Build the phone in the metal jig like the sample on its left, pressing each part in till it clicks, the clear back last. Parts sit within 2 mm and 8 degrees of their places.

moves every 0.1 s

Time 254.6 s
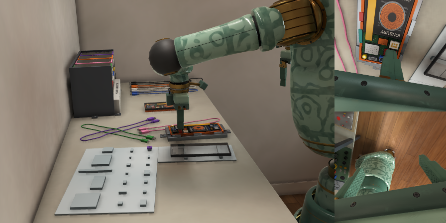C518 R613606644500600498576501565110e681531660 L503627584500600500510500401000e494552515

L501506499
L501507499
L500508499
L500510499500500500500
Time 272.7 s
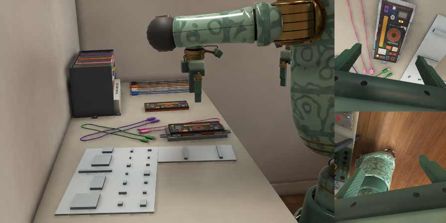C518 R613606644500600498576501565110e681531660 L516601591499600500510500400110e493538522

hold
hold
hold
hold
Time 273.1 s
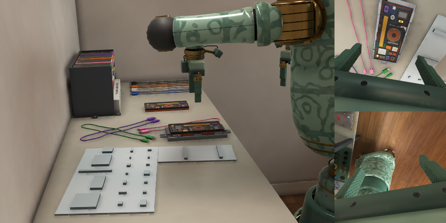C518 R613606644500600498576501565110e681531660 L516601591499600500510500400110e493538522

done
